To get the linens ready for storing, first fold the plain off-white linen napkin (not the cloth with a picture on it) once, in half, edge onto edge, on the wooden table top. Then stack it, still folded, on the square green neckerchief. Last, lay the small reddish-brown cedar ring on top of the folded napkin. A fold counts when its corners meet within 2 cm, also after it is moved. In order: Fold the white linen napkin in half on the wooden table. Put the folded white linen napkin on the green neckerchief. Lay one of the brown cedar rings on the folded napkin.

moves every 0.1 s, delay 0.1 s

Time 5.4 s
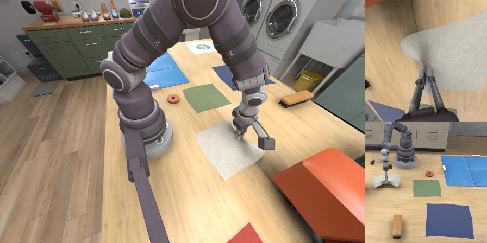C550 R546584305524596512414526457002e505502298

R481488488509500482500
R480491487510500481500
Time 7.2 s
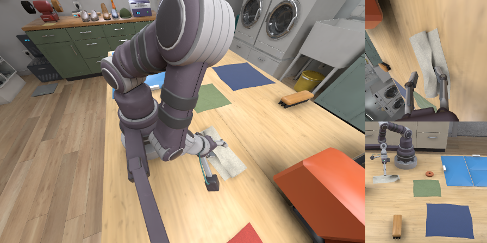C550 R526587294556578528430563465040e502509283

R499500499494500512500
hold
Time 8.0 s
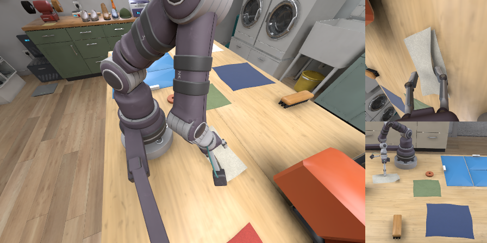C550 R526587293545586523423550462040e503503293

R500504500493500514500
R502504501490500518500
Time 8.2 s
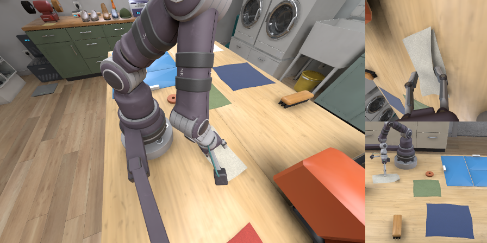C550 R526588294540589521420545460040e503502294

R502504501490500519500
R502504501490500520500
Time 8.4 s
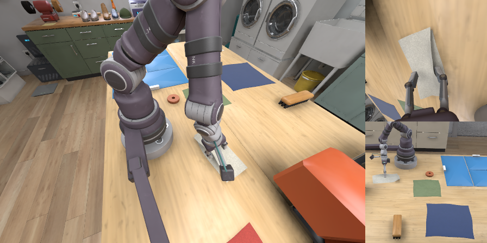C550 R526588294530594515416533458040e504501299

R501504500490500520500
R499504499491500518500
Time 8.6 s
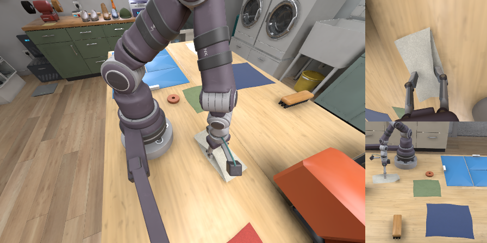C550 R527589294517598509412519456040e505500304

R496504498492500515500
R491503496495500509500
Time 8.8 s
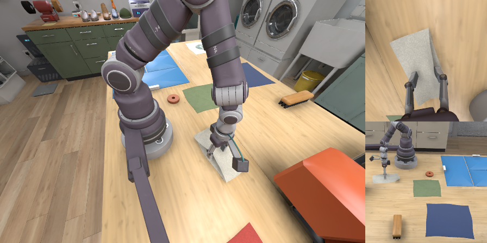C550 R526590294506600503411507455040e506501307

R486502493
R482501491499500501500
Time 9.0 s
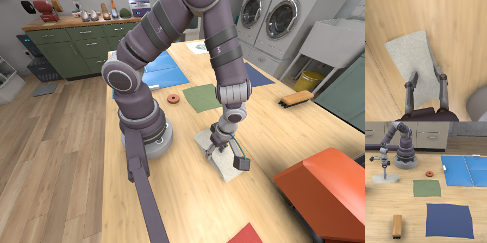C550 R525591293501600500411501455040e507502308

R481500491
R483499491
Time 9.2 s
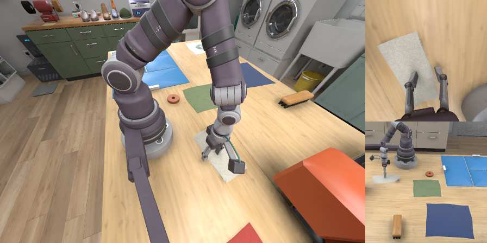C550 R521591291500600500411500455040e506502308

R486498493500499500512
R491492499500493500500
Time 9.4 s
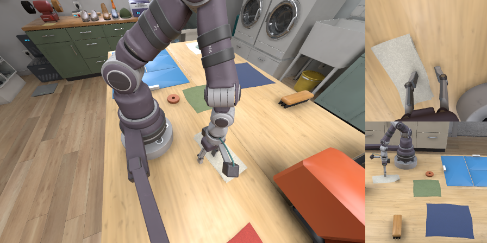C550 R518590290500600500411500455040e506501307

R496484505500485500500
R501480512500474500500
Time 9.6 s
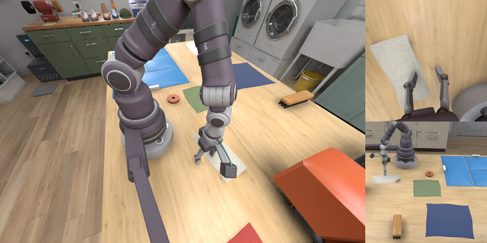C550 R517589289500600500413500451046e505500306

R502481516500465501500
R502486519500460501500
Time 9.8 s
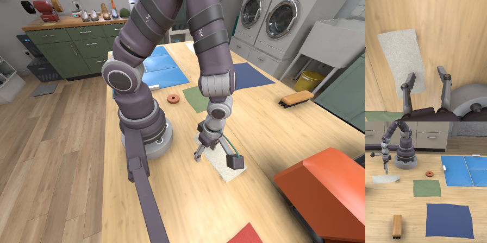C550 R517585292501600500423500436052e502497308

R502491520500459500500
R503495520500458500500
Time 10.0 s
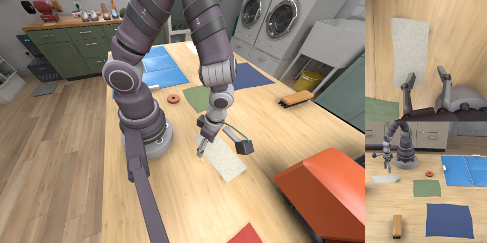C550 R517582295500600500442500419052e499495310

R503498520500458500500
R502500520500458500500
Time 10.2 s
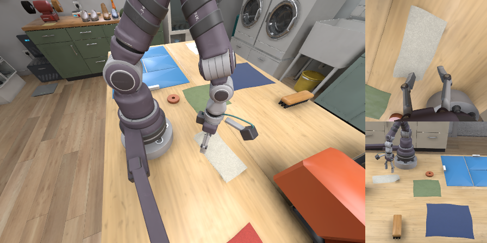C550 R518582299500600500466500406052e498494312

R502501520500458500500
R502501520500458500500
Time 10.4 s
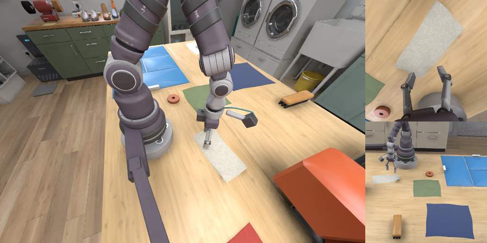C550 R518582303500600500492500400052e497493314

R502503519500460500500
R502505516500468500500
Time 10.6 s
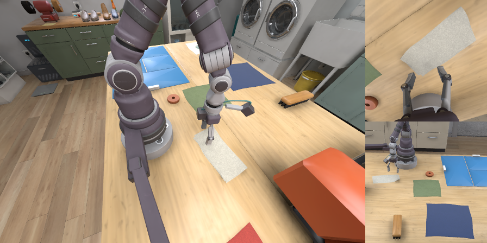C550 R519582306500600499518499402052e497493315

R501506511500477500500
R501504506500487500500
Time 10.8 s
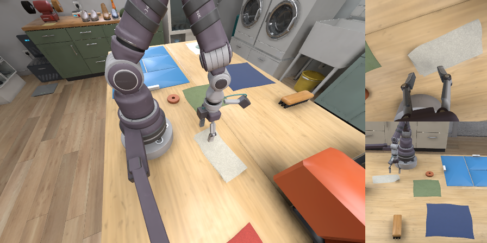C550 R519583309501600499537499407052e497494317

hold
hold
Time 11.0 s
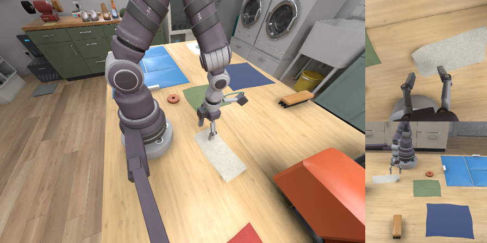C550 R519584310501600499544499410052e498494318

hold
R501509502
R503518503
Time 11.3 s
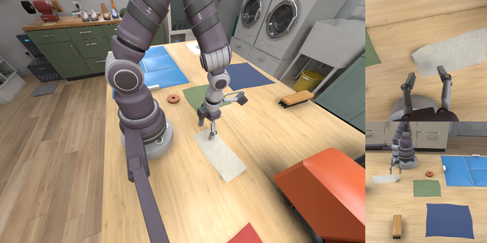C550 R519584310501600499545499411052e498494318

R503521503
R502518502
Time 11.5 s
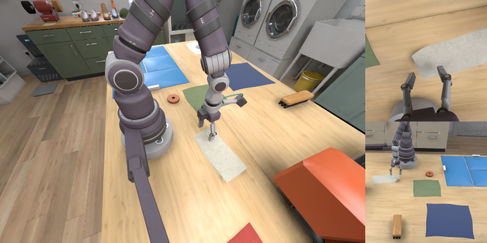C550 R519587311500600499545499411052e500497319

R501514501
R501510500
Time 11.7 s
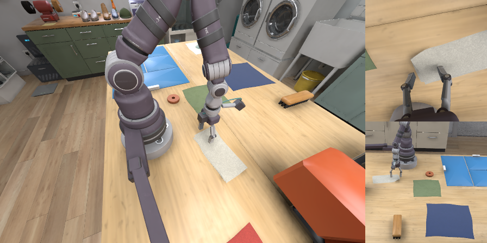C550 R520590311500600499545499410052e503499319

R500506500
R500503500500500500500
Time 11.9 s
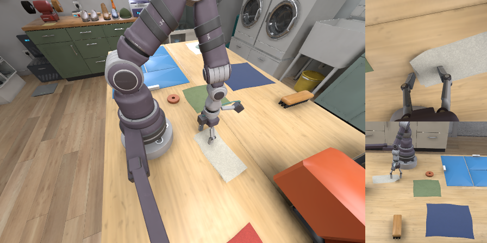C550 R520592311501600499544499410052e504501320

hold
hold
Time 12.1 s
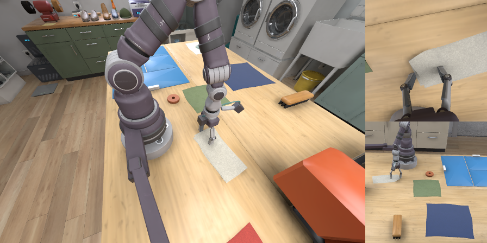C550 R520592311501600499544498410052e504501320

R502501497
R503500493500500500490
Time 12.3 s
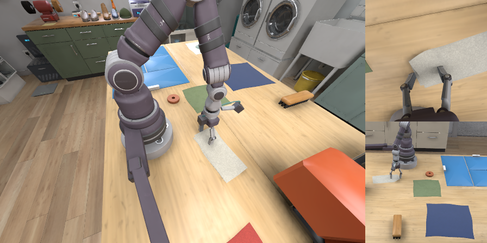C550 R520592311501600499544498410052e504501320

R505500490500500500490
R505499489500500500490
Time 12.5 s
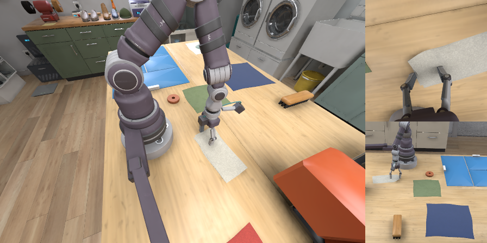C550 R521592310501600499544499410051e504501319

R505499489500500500490
R504500491500500500490
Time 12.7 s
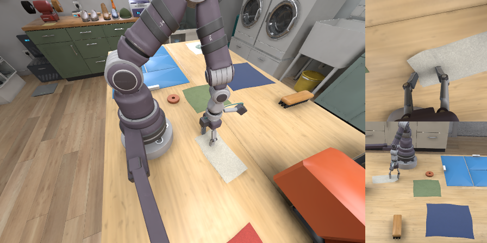C550 R522592308501600499544499410041e505501318

R503499494500500500490
R502499497500500500490
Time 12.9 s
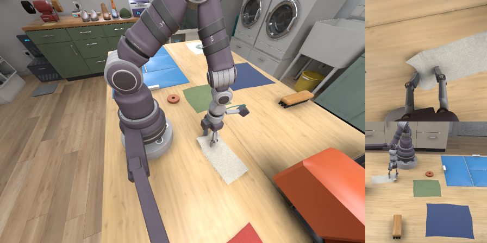C550 R522592306501600499544499410033e505501317

R501498499500500500490
R500497500500500500490
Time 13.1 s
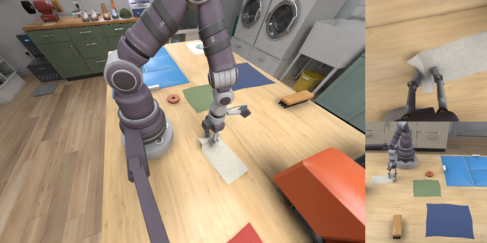C550 R523591306501600499544499410025e505501317

R500494500500500500490
R499489500500500500491
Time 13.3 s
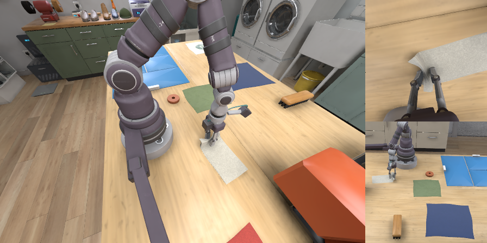C550 R523591306501600499545499410016e505501317

R499482502500500500493
R498478504
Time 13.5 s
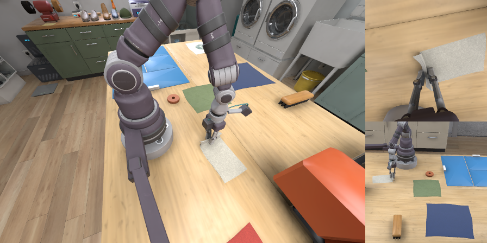C550 R523589306501600499545499410007e504500317

R498483504
hold
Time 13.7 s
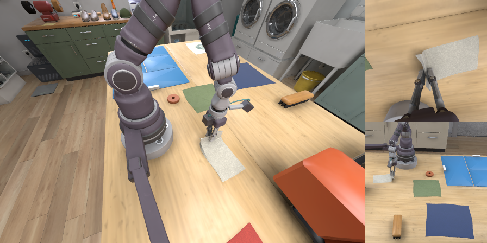C550 R523585306501600499544499410005e501497317

hold
R500500500500500500490
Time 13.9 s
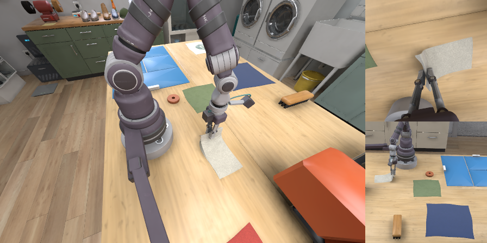C550 R522583307501600499545499410005e499495316

hold
hold
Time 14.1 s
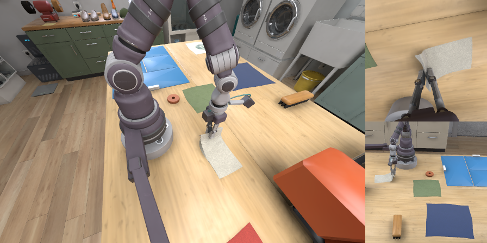C550 R522583307501600499545499410004e499495317

hold
R502495504500502500500
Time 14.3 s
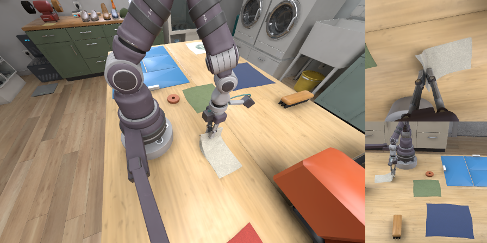C550 R522583307501600499545499410004e499495317

R503488509501504501500
R505480518501504501500
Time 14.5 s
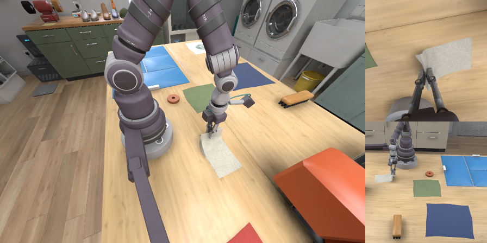C550 R522583307501600499544499410004e499495317

R505475525501504501500
R506476533501504500500
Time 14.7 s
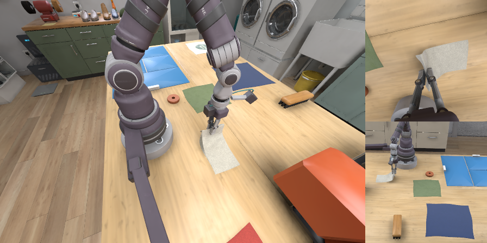C550 R523579310500600500541500409004e496493317

R506480538
R506488543500502500500
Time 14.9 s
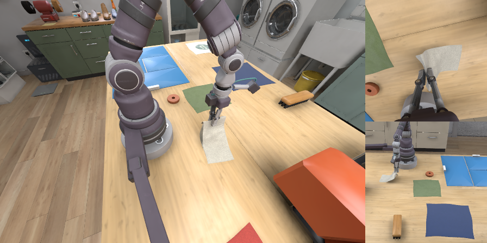C550 R524575316500600500539500408004e493491318

R505495545500502500500
R504499546
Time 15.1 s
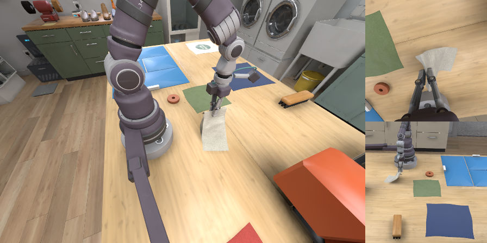C550 R525572323500600500538500407004e492491320

R503501546
R501501546
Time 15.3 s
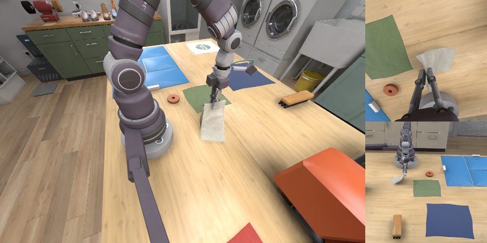C550 R526571332500600499537499407004e492492322

R500501546
R499500546504500501500
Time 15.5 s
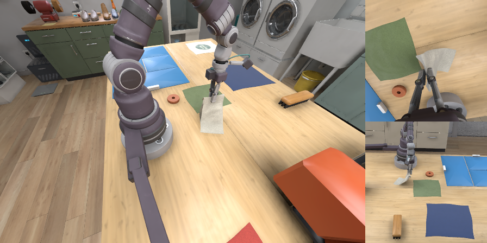C550 R527572340500600499536499407004e493494326

R498500545507500503500
R497502544515500506500
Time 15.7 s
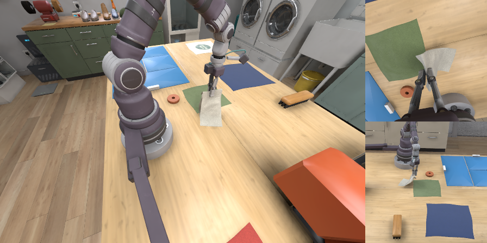C550 R526572349500600500537500407004e494496329

R497505542522500508500
R496513538526500509500
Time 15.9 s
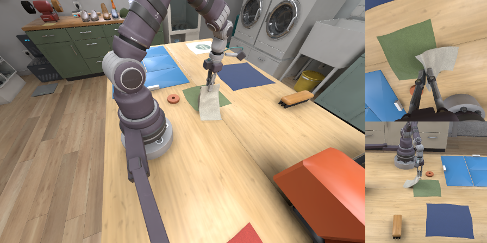C550 R526572357497600507536508407004e496498330

R494522533525500509500
R494530527521501508500
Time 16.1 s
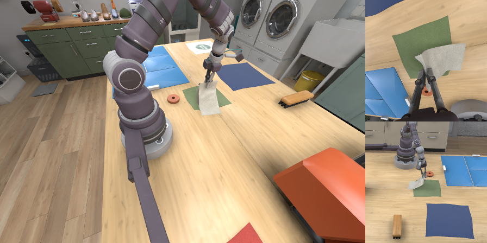C550 R525574364491597522536524410004e500500329

R494532522517501507500
R496528515513500505500
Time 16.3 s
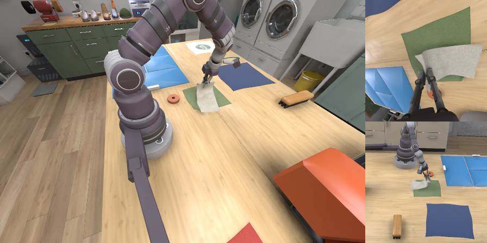C550 R524579370486592535534538414004e504505329

R497520510508500503540
R497509508504500501540
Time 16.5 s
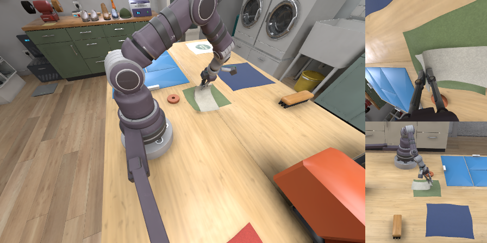C550 R523584373482588543532547418004e507510329

R496500510501500500540
R495495512499500499540
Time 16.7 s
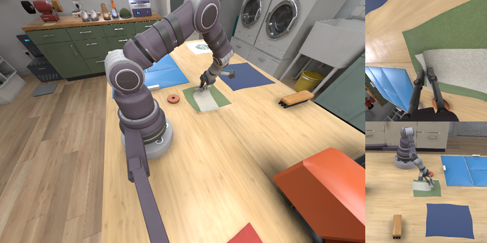C550 R522587375482587546531550419011e508512329

R495495513497500498540
R495497513493500497539
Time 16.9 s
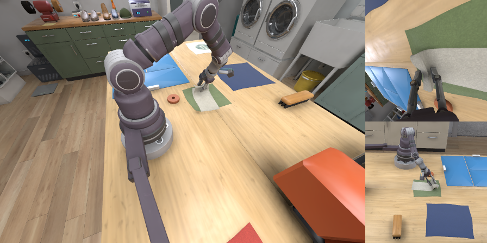C550 R521586377482587546532549419026e508512330

R495498513489500496500
R496498512485500494500
